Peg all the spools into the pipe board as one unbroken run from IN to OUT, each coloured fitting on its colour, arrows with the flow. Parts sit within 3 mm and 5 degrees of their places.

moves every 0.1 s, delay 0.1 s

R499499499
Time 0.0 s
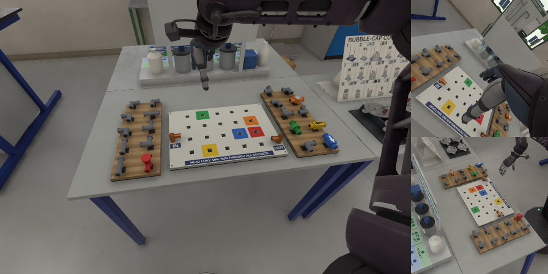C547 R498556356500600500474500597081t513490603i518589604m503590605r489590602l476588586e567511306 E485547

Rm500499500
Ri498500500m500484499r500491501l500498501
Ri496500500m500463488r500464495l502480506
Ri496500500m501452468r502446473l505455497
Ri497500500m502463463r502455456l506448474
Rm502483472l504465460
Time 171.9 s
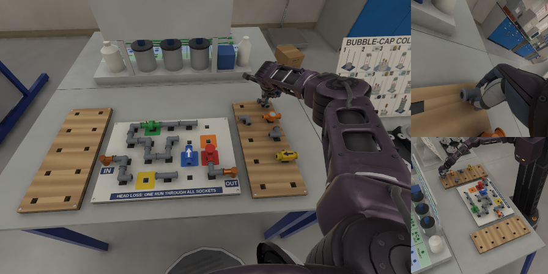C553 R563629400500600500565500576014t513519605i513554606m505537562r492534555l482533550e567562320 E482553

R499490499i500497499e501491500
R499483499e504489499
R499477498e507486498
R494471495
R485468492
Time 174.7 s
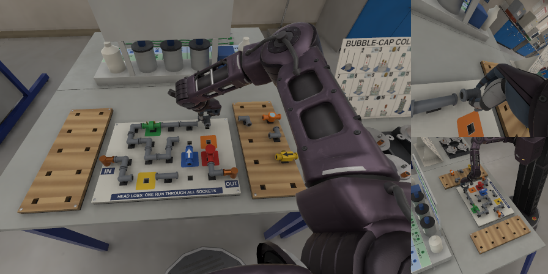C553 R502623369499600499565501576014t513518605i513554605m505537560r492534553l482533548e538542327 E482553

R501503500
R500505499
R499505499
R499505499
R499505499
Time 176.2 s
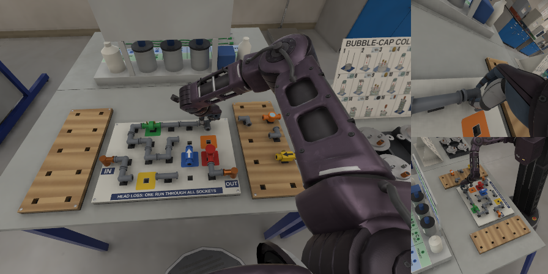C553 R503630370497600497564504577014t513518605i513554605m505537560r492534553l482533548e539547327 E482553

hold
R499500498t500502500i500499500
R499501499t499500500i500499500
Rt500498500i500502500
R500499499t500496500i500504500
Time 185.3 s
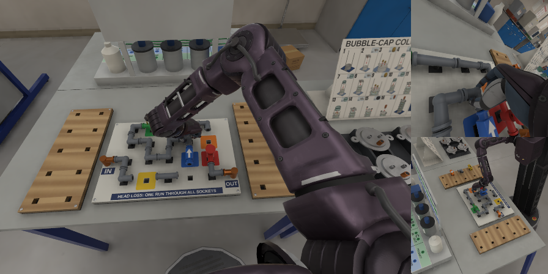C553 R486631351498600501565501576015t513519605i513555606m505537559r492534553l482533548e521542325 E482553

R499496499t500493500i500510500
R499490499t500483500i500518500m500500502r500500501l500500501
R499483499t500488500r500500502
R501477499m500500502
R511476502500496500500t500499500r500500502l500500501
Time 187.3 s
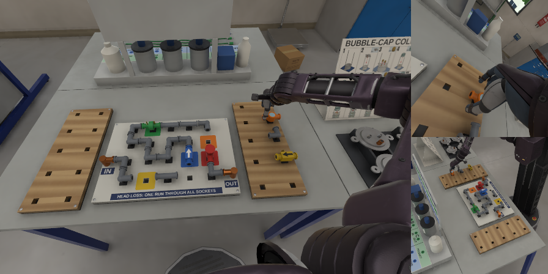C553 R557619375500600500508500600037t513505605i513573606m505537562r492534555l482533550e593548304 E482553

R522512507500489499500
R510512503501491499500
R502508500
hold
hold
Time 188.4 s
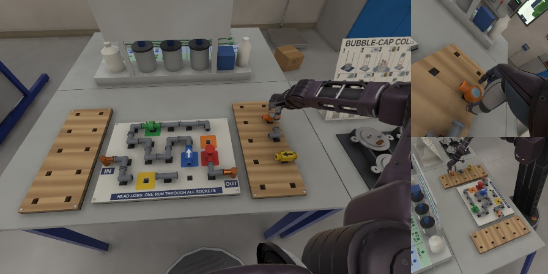C553 R565628378500600500493500600034t513507605i513571606m505537562r492534555l482533550e595551302 E482553

R499505499t500503500
Rt500503500i500496500
Rt500504500i500495500
Ri500495500
Rt500504500i500494500
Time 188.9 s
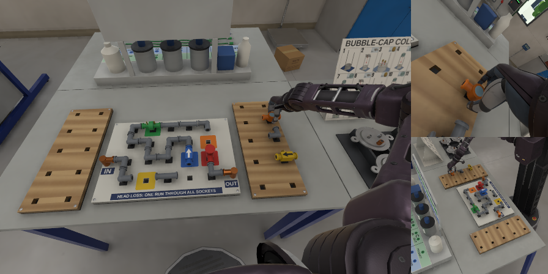C553 R565630378500600500493500600026t513512605i513564606m505537562r492534555l482533550e594552303 E482553

Rt500504500i500494500
Rt500504500i500494500
Rt500505500i500493500
Rt499505500i500493500
R499499499t499502499i500496499
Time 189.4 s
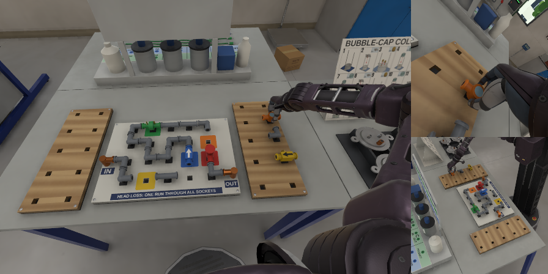C553 R565630378500600500493500600019t513516605i513558606m505537562r492534555l482533550e594552303 E482553

R499495499t500504499i501494498m500500499r500500499
R499491499i501495498m500500498r500500498l501500499
R499484499m500500497l501500498
R499478499500499500500r500500498
R498473499500494500500
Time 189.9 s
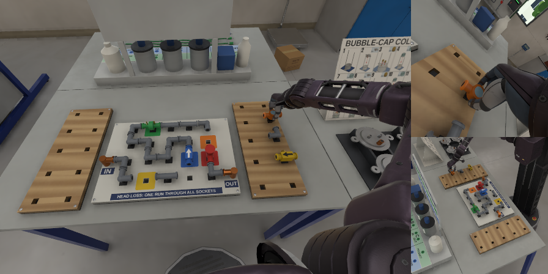C553 R565625378500600500493500600019t513516605i513557605m505537560r492534554l482533548e595551302 E482553

R496472498500489500500
R490470495500484500500
R484469492500481500500
R475476489500480500500
R468487487500481500500
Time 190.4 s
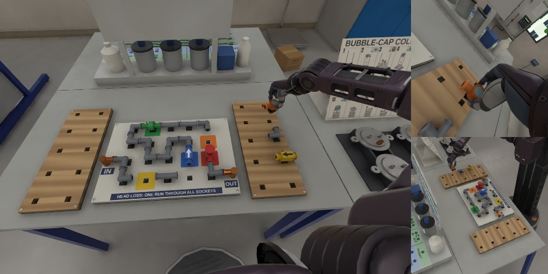C553 R560611376500600500470500595018t513516605i513557605m505537559r492534553l482533548e598547298 E482553

R463495485499481500500
R462498484500480500500
R463500484500480500500
R463500484500480500500
R463499484500481500500e490496511
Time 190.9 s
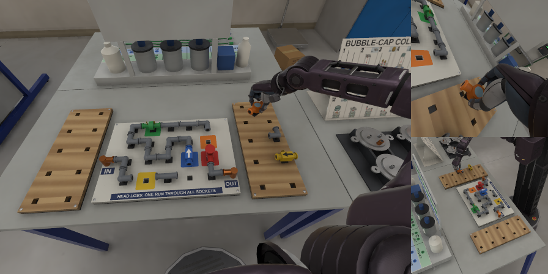C553 R542609369500600500439500579018t513516605i513557605m505537559r492534553l482533548e597547300 E482553

R463499484500481500500
R462499484500481500500
R463500484499481500500
R463500484499480501500
R463500484500480501500
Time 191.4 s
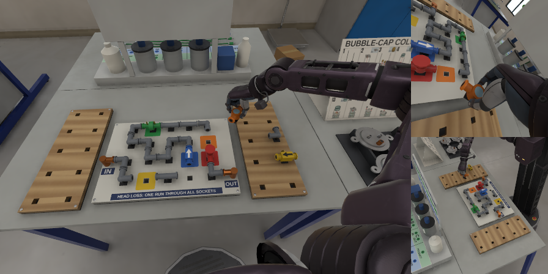C553 R522609360500600500414501551018t513516605i513557605m505537559r492534553l482533548e590546307 E482553

R463500485500481500500
R464503485500481500500e481500515
R468512486500481500500t502504499m500500499r499501499l500501499
R474521488500481500500
R483526493500481500500
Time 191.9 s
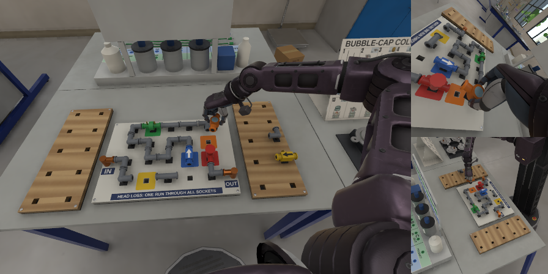C553 R506613353501600500402500522019t513516604i513557605m505537559r492534552l482533547e582547314 E482553

R491526496500481500500
R497520497500483501500
R499513498500487501500
R499506499500493500500
R499502499t499504500
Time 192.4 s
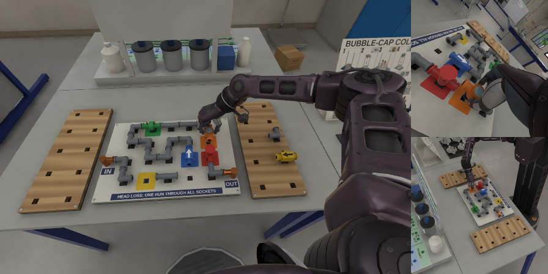C553 R503623352500600499400500493019t514516604i513557605m505537558r491535552l482534547e574556318 E482553

hold
hold
hold
hold
hold
R498500499501501497500
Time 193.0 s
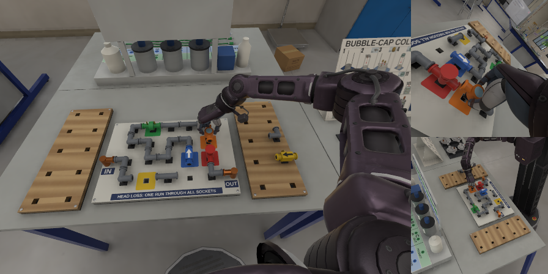C553 R503623352500600499400500493019t513516605i513557605m505537558r491535552l482534547e574556318 E482553

R498501499502501494500
R498503499
R498504499
R499506499
R500505499
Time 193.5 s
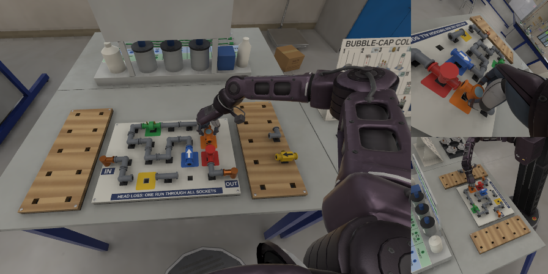C553 R503625352505600501400505494019t513516605i513557605m505537558r491535552l482534547e573555319 E482553

R500505499
R499505499
R499504499e498500501
R499503499e500498500
R500502499
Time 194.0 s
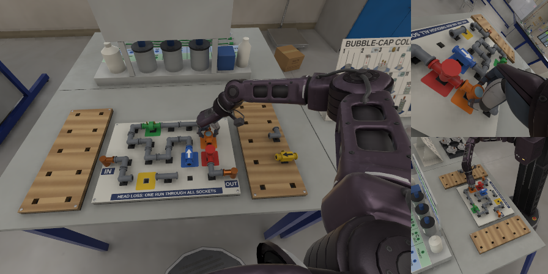C553 R503628352505600501400505494019t513516605i513557605m505537558r491535552l482534547e572557319 E482553

R500502499
R500503499
R499504499
R499504499
hold
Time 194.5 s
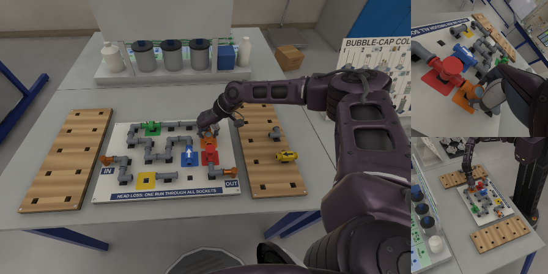C553 R503629352505600501400505494019t513516605i513557605m505537558r491535552l482534547e571557319 E482553

hold
hold
R500500499t500502500i500498500
R500501499t501500500i500499500
Rt500498500i500502500
R499500499t500496500i500504500
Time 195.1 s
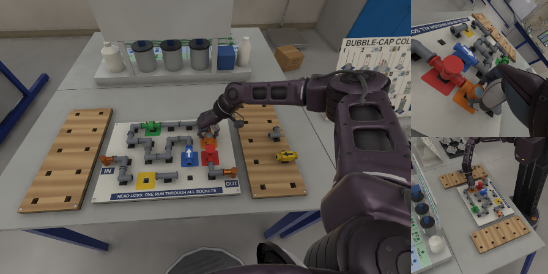C553 R503630352505600501400505494020t514515605i513557605m505537558r491535552l482534547e571557319 E482553

R499496499t499491500i500513500m500500501r500500501l500500501
R499490499t499493500m500500502r500500502
R499483499t500497500i500508500m500500503
R500477498500501500500t500501500m500500503r500500502l500500501
R505470499500505500500l500500501
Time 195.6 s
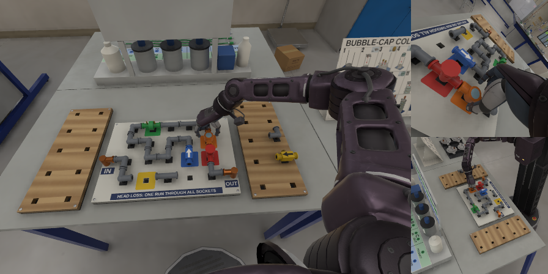C553 R503624352505600501400505495033t513508605i513570606m505537561r491535554l482534548e573554319 E482553

R513468500500509500500
R529474501500512500500r500499501l500500501e528484484
R544484501500514501500e536490477
R552493501500514501500e539497471
R555498501500515501500e537501469
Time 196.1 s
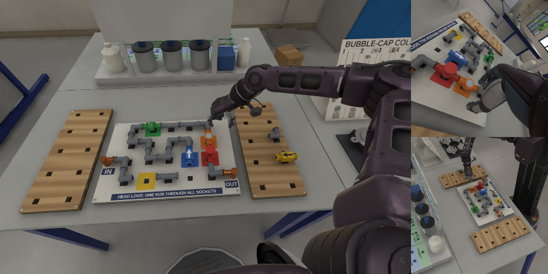C553 R516614353504600500401504513032t513509605i513570606m505537562r491534555l481534549e583549313 E482553

R555500502500515501500l501499500e534502469
R554499502500514501500e529502469
R555499502500514501500e525503469
R555500502500515500500l500500501
R554502502500515500500l500500501
